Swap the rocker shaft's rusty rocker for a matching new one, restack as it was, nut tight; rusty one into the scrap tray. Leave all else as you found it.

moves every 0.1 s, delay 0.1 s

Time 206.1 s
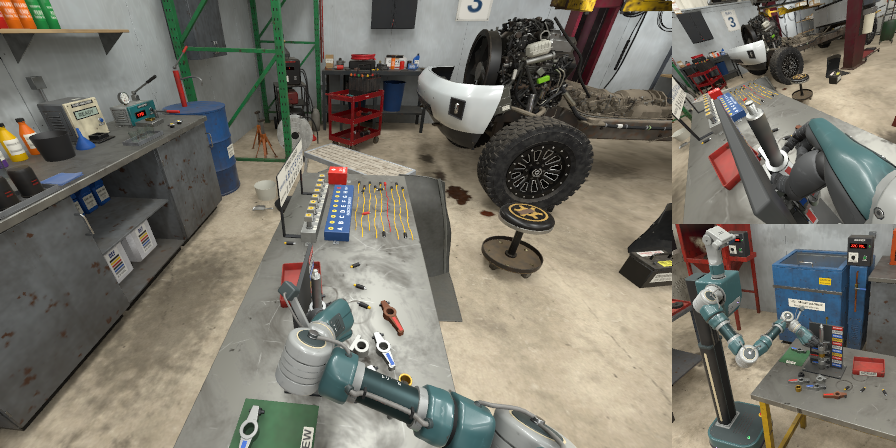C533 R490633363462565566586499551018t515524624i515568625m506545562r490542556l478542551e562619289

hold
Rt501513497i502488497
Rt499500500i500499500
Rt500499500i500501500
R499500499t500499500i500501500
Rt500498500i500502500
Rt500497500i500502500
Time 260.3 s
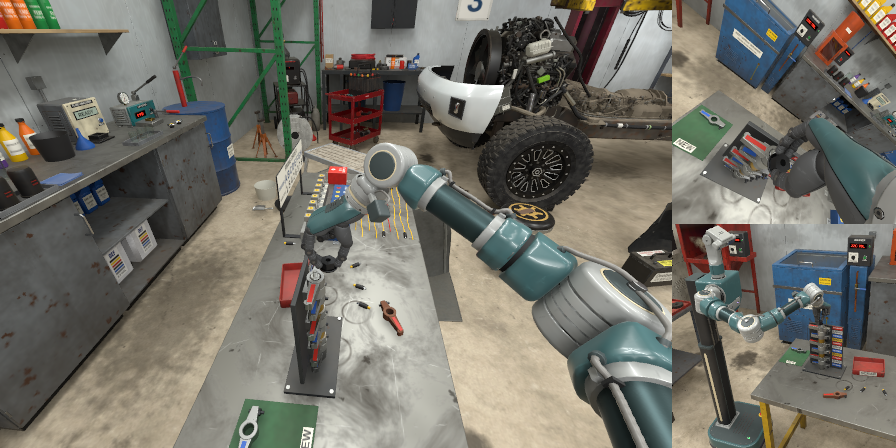C533 R491596364500600500400500492021t516529624i524564625m506565625r490542556l478542551e566569310

R476500508501469500500
R482499505500476500500
R488499503500484499500
R495500501501492499500
hold
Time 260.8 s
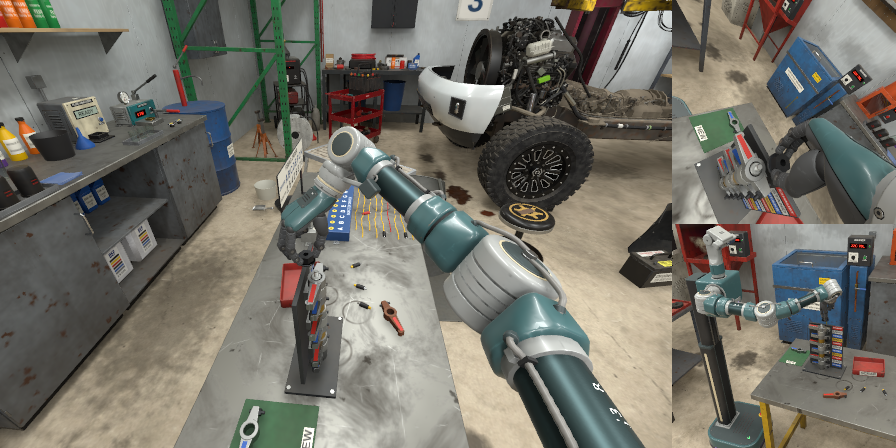C533 R484596368500600500411500455021t516529624i524564625m506565625r490542556l478542551e545564314

hold
hold
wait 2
R499499498
hold
hold
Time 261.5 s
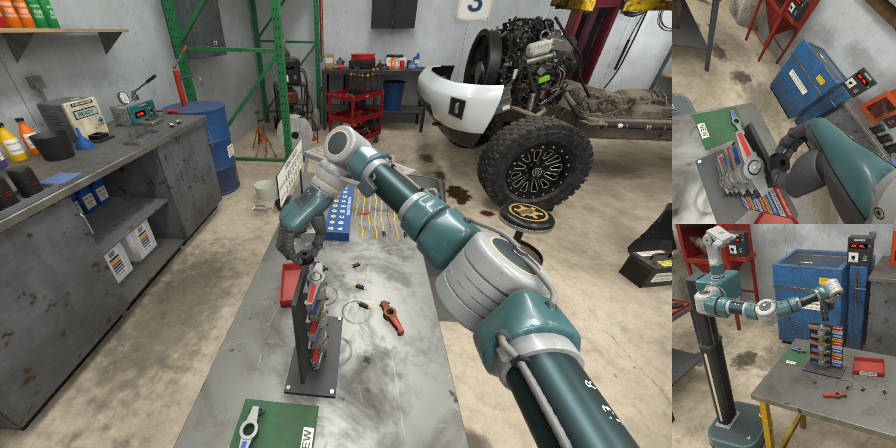C533 R484596368500600501411500455021t516529624i524564625m506565625r490542556l478542551e545564315

R499499498
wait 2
R506501492
R512503488e521506498
R514506488499500501500e522508496
R510508490e514508498
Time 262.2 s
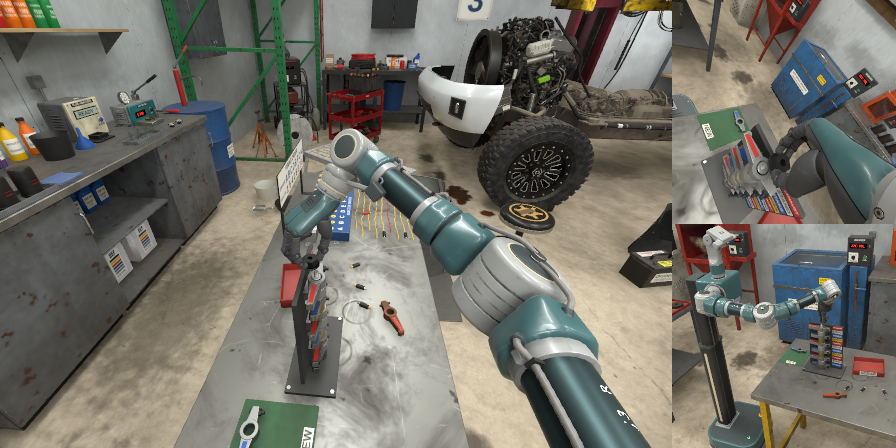C533 R488597364500600500411500455021t516529624i524564625m506565625r490542556l478542551e553567314

R504511494e507508498
R500510497
R499507498500501499500
R499502498500503499500
R499499498500509500500
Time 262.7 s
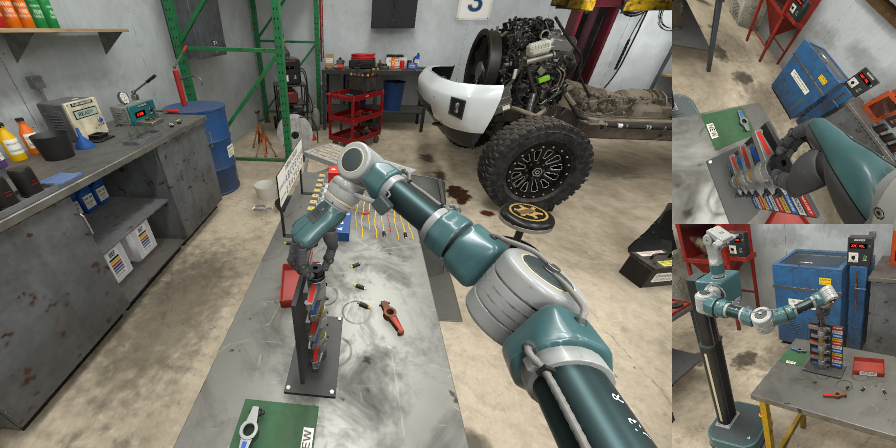C533 R489602363500600500409500458020t515529624i524562624m506565625r490542556l478542551e556569313

R499499498500518500500
R500500499500534500500
R500499499501548500500
R500499499501551500500e538498487
R500499499500549500500
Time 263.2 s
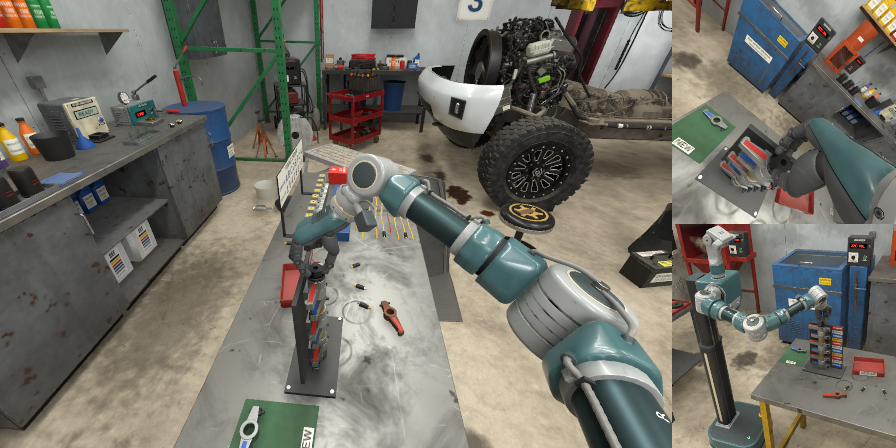C533 R489602363500600500404500528020t515530624i524563625m506567625r490542556l478542551e572572308

R500499499500548500500m499490496r500501500
R500499499501548500500e509498496
R501499499501548500500
R501499499500550500500
R501499499500552499500
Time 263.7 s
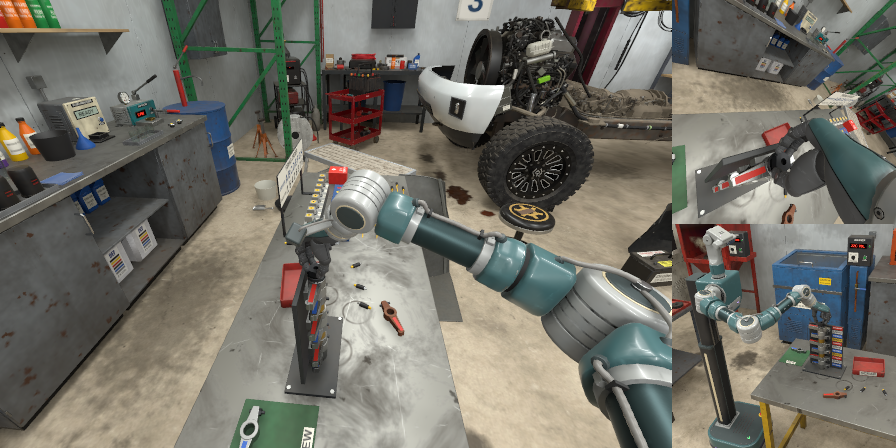C533 R489602363499600499453500588020t516531624i524564625m506567625r490543556l478542551e576569307

R501499499500555499500
R501499499500558499500t499511497i498492498m500489496e457493515
R502499498500559499500e452491514
R501500497499559499500e450477512
R501500497499559498500
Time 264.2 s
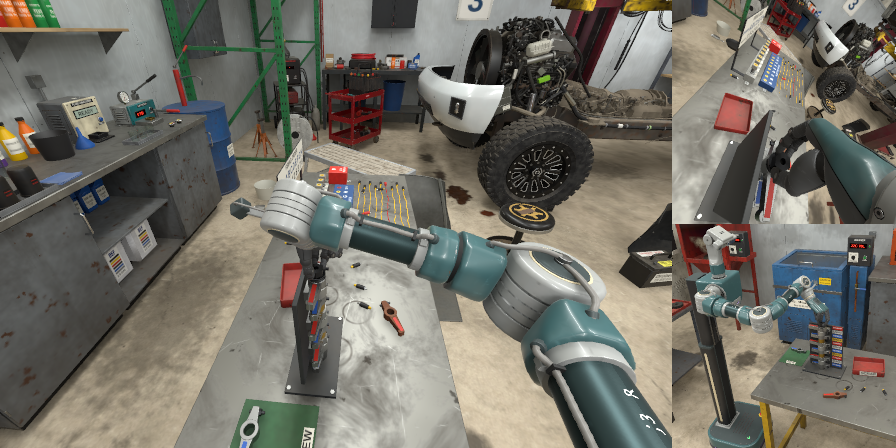C533 R489602363498600500552501585020t517531624i524565625m506566625r490543556l478542551e555563313

R502500496499560498500
R502500495499560499500t497512496i499493498e446449498
R502500495499559499500e443452494
R501499495499551499500t495512496m500492497e448474491
R500499495498538500500e459489491
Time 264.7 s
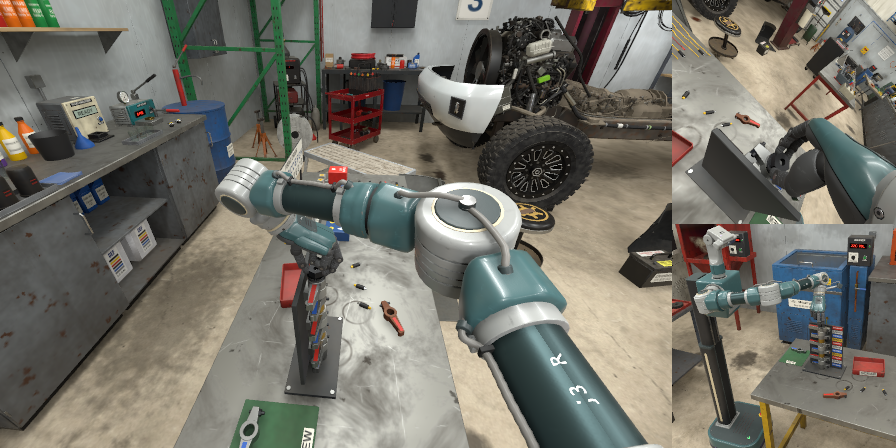C533 R490602363500600501600500497020t518529624i524563625m506564625r490543556l478542551e528545312

R500499495499523500500e474497494
Rt495514496i498495499m500493498e487500497
R500499494499502500500
hold
Rt495513496i499496499m500494498
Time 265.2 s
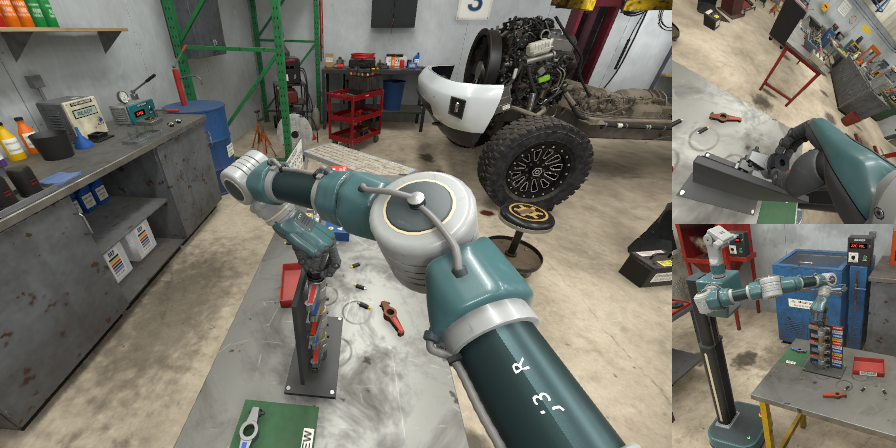C533 R490602363500600501597500477020t517528624i524563625m507564625r490543556l478542551e522543310

Rt498506498i500498499m500497499
R499499494499499500500t500499500i500501500m500501500
R499499494499498500500
Rt499499500i500502500m500502500
R499499497499493499500t499499500i499501500m500503500e503505500
R499500498499484499500t499498500i500503500m500505500e510506503
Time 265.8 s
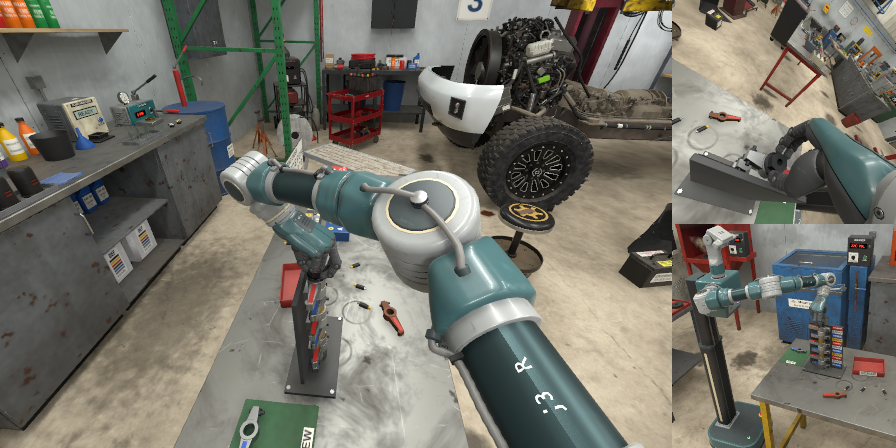C533 R489602363500600500598500482027t518525625i524567625m507566625r490543556l478542551e523544311

R500500499500470500500t498493500i499508500m500508500r500500503l501498502e526507506
R500499500501455500500t497492499i499509499r500499504l500499503e536492503
R500498500501446500500t498496500i499506500r500498507l501498506
R500498498500443500500i500501500l500499503e543481497
R499500498500443500500t499501500r499500503l501498503
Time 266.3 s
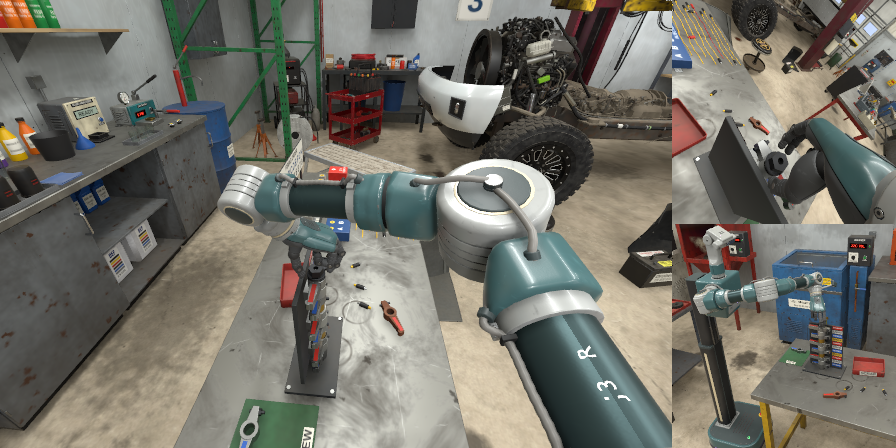C533 R489602363500600500581500559042t516518624i523576625m507574625r490541563l479540556e543539312

R500499499500443500500r500500502l501499503
R500499499500443500500r500500502
R499499499500444500500l500500502
R499500498500446500500r500499501e545511489
R499500499500448500500r500499501
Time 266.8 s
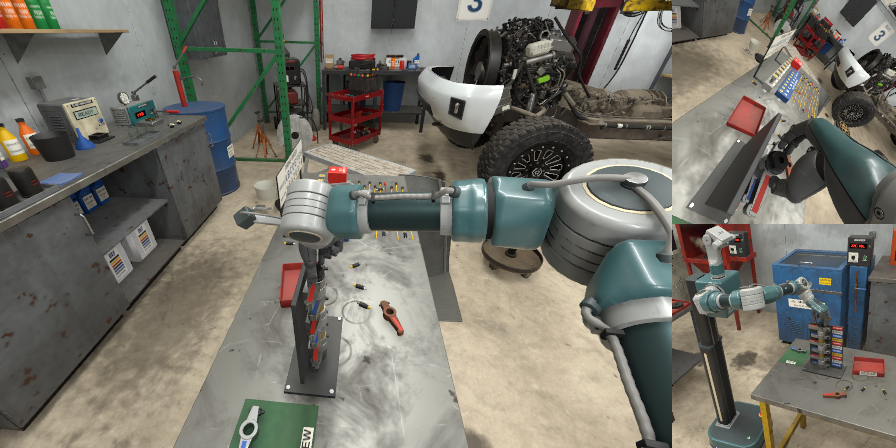C533 R489602363501600500489500599041t515519624i524575625m507574625r490541565l479539559e568540307

R499500499500452500500
R499500500500457501500
R499501500500460501500e512517498
R499500500500461500500
R499500499500460500500
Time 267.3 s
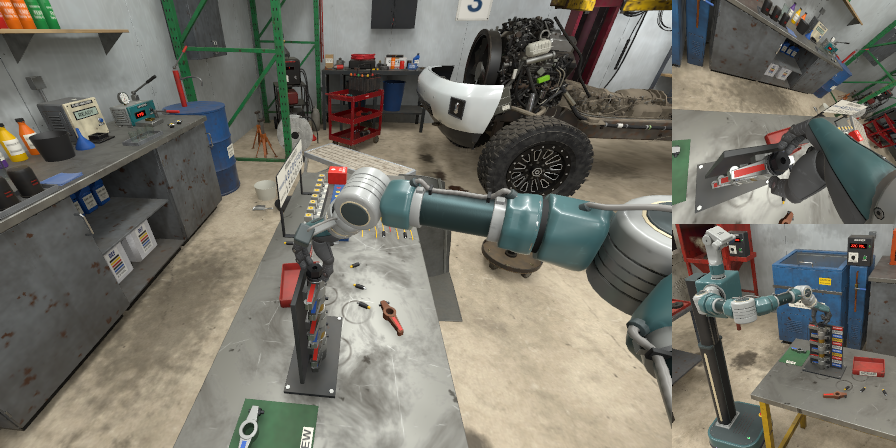C533 R489601363500600500421500561041t515519624i524575625m507574625r490540566l479539559e578548305

R500501499500459500500e492523507
R500501499500456500500
R499499499500453500500
R498501498500449499500
R498500498500445499500
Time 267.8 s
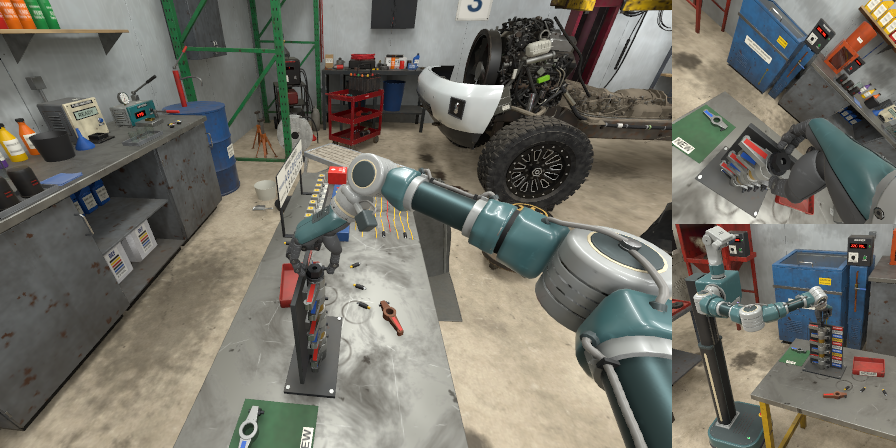C533 R489602363500600500402500482041t515519624i524575625m507574625r490540566l479539559e566560311

R498500498500448500500
R498500498500459500500
R500500497500473499500
R501499497501487499500e479493502
hold
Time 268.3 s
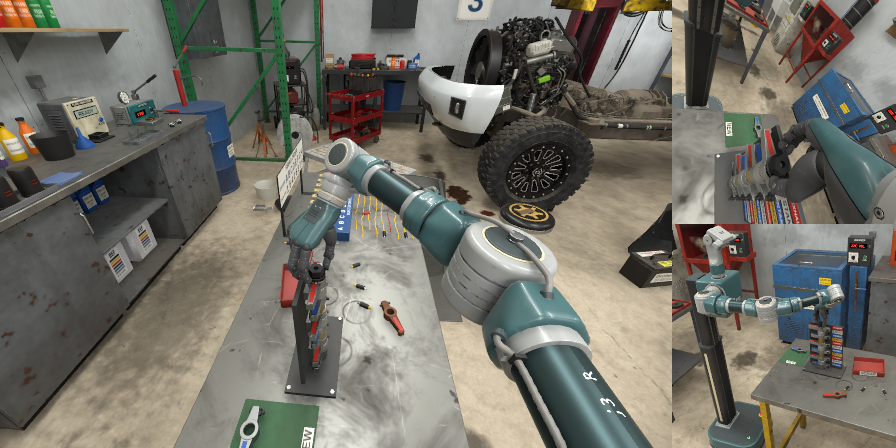C533 R489602363499600499432499427041t515519624i524575625m507574625r490540566l479539559e545560315

hold
hold
hold
Rt500502500i500499500m499498500
Rt500505500i500496500m499495500
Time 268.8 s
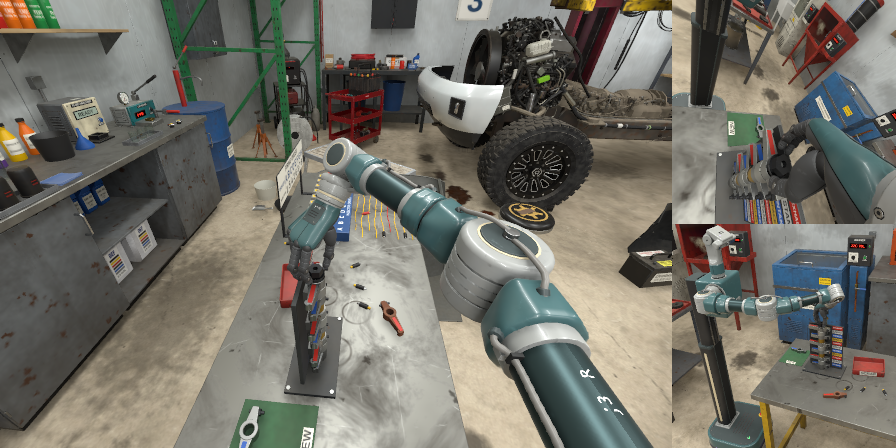C533 R489602363500600500432500427039t515519624i524574625m506573625r490540566l479539559e545559315

hold
Rt500504500i500496500m500495500
Rt500504500i500496500m500495500
Ri500496500
Rt500504500i500496500m500495500
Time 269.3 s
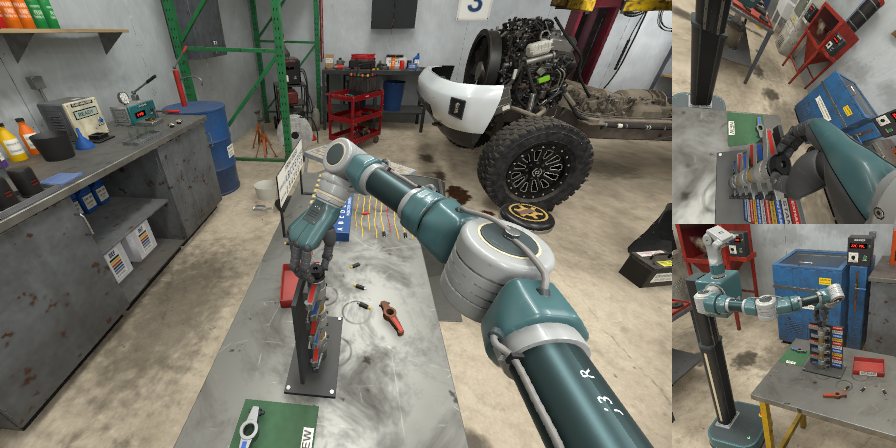C533 R489602363500600500432500427026t515525624i524567625m506566625r490540566l479539559e545559315

Rt500504500i500496500m500495500
Rt500499500i500496500m501500500
Ri500496500m500501500
Ri500496501
Ri500496500
